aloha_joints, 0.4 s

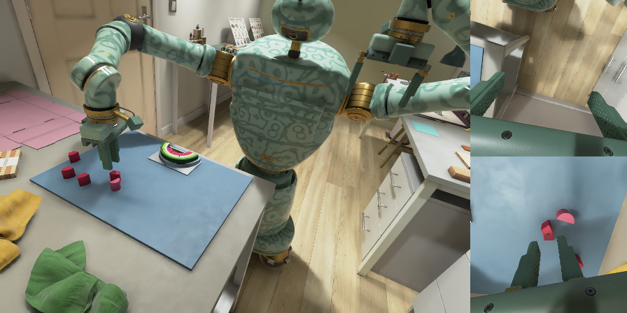R joints 138 50 -123 90 -101 94 -99, 601 -335 831, 1 0 -100, 97 24 1, 24. L joints 151 53 -72 121 -104 154 -161, 344 226 1077, 0 0 -100, 0 100 0, 110. Torso joints 125. Base. Camera 977 78 1218, -81 -21 -55, -34 93 15
[2.634, 0.926, -1.262, 2.109, -1.814, 2.686, -2.811, 1.00, 2.405, 0.881, -2.148, 1.574, -1.767, 1.644, -1.734, 0.22, 0.125, 0.000, 0.000, 0.000]

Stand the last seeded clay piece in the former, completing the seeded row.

[2.634, 0.926, -1.262, 2.108, -1.814, 2.686, -2.811, 1.00, 2.393, 0.881, -2.147, 1.573, -1.768, 1.632, -1.738, 0.17, 0.125, 0.000, 0.000, 0.000]
